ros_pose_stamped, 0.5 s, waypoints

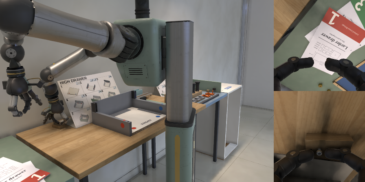R 592 -52 21, -2 -18 -98, 99 -12 0, 16, tips 0 -18 129, 23 103 129, 0 16 131, -23 103 129. L 431 360 240, 1 -1 -100, -27 96 -1, 16, tips 0 18 129, 23 -103 129, 0 -16 130, -23 -103 129. Base. Camera -246 1009 521, 31 -92 -24, -95 -31 -4
right_pose: {position: {x: 0.5919, y: -0.0520, z: 0.0213}, orientation: {x: 0.747, y: 0.659, z: -0.069, w: 0.061}}
right_gripper: {position: 0.0160}
right_thumb: {thumb_x: 0.0000, thumb_y: -0.0176, thumb_z: 0.1289}
right_index: {index_x: 0.0230, index_y: 0.1027, index_z: 0.1290}
right_middle: {middle_x: 0.0000, middle_y: 0.0160, middle_z: 0.1305}
right_ring: {ring_x: -0.0230, ring_y: 0.1029, ring_z: 0.1287}
left_pose: {position: {x: 0.4313, y: 0.3604, z: 0.2396}, orientation: {x: -0.137, y: 0.991, z: -0.004, w: 0.004}}
left_gripper: {position: 0.0163}
left_thumb: {thumb_x: 0.0000, thumb_y: 0.0178, thumb_z: 0.1288}
left_index: {index_x: 0.0230, index_y: -0.1028, index_z: 0.1291}
left_middle: {middle_x: 0.0000, middle_y: -0.0162, middle_z: 0.1303}
left_ring: {ring_x: -0.0230, ring_y: -0.1026, ring_z: 0.1292}
base: {forward: 0.0000, left: 0.0000, turn_left: 0.000}

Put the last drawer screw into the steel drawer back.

right_pose: {position: {x: 0.5917, y: -0.0499, z: 0.0257}, orientation: {x: 0.748, y: 0.656, z: -0.074, w: 0.063}}
right_gripper: {position: 0.0167}
right_thumb: {thumb_x: 0.0000, thumb_y: -0.0177, thumb_z: 0.1286}
right_index: {index_x: 0.0230, index_y: 0.1030, index_z: 0.1295}
right_middle: {middle_x: 0.0000, middle_y: 0.0162, middle_z: 0.1306}
right_ring: {ring_x: -0.0230, ring_y: 0.1031, ring_z: 0.1295}
left_pose: {position: {x: 0.4315, y: 0.3605, z: 0.2396}, orientation: {x: -0.137, y: 0.991, z: -0.004, w: 0.004}}
left_gripper: {position: 0.0168}
left_thumb: {thumb_x: 0.0000, thumb_y: 0.0185, thumb_z: 0.1289}
left_index: {index_x: 0.0230, index_y: -0.1028, index_z: 0.1293}
left_middle: {middle_x: 0.0000, middle_y: -0.0163, middle_z: 0.1302}
left_ring: {ring_x: -0.0230, ring_y: -0.1031, ring_z: 0.1287}
base: {forward: 0.0000, left: 0.0001, turn_left: 0.000}
